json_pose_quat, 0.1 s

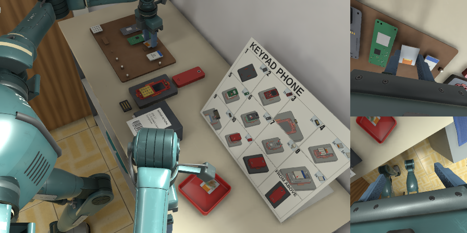R 374 -182 220, 0 0 -100, 0 -100 0, 110. L 462 532 43, 0 0 -100, 46 -89 0, 37. Base. Camera 348 -430 841, 13 58 -80, 98 -21 0
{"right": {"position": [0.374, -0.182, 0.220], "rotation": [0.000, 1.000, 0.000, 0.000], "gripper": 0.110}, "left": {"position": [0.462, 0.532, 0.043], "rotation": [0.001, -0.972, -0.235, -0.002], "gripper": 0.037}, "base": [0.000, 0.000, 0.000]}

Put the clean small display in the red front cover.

{"left": {"position": [0.462, 0.532, 0.050], "gripper": 0.024}}
